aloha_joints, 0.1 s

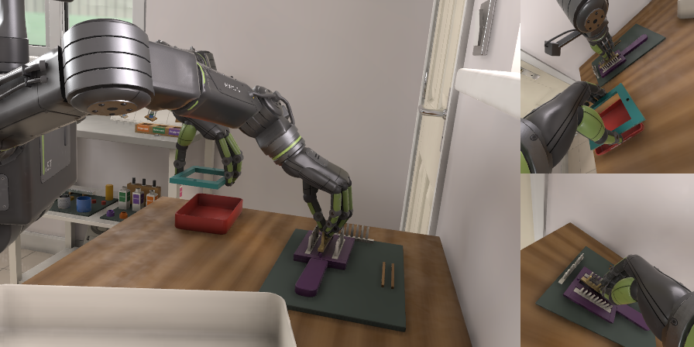R joints 118 34 -119 98 67 -62 90, 594 -159 859, 14 7 -99, 96 -27 11, 0, tips 15 41 124, 21 54 125, 4 51 124, -13 52 122, -28 50 109. L joints 106 17 -81 120 73 -91 85, 380 -39 901, 0 0 -100, -95 30 0, 83, tips 15 1 125, 21 -97 125, 4 -97 125, -13 -97 122, -28 -93 107. Torso joints 224. Base. Camera 420 -959 1137, 7 97 -24, 100 -5 7
[1.848, 0.302, -1.417, 2.091, 1.270, -1.593, 1.489, 0.87, 0.015, 0.001, 0.125, 0.021, -0.097, 0.125, 0.004, -0.097, 0.125, -0.013, -0.097, 0.122, -0.028, -0.093, 0.107, 2.064, 0.597, -2.069, 1.714, 1.165, -1.085, 1.563, 0.00, 0.015, 0.041, 0.124, 0.021, 0.054, 0.125, 0.004, 0.051, 0.124, -0.013, 0.052, 0.122, -0.028, 0.050, 0.109, 0.224, 0.000, 0.000, 0.000]

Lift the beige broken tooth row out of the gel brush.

[1.847, 0.301, -1.418, 2.092, 1.269, -1.593, 1.490, 0.72, 0.016, -0.050, 0.117, 0.021, -0.068, 0.125, 0.005, -0.081, 0.124, -0.012, -0.089, 0.122, -0.028, -0.093, 0.107, 2.129, 0.639, -2.063, 1.733, 1.231, -1.101, 1.500, 0.00, 0.016, 0.049, 0.121, 0.021, 0.049, 0.123, 0.004, 0.051, 0.124, -0.012, 0.050, 0.121, -0.028, 0.051, 0.109, 0.225, 0.000, 0.000, 0.000]
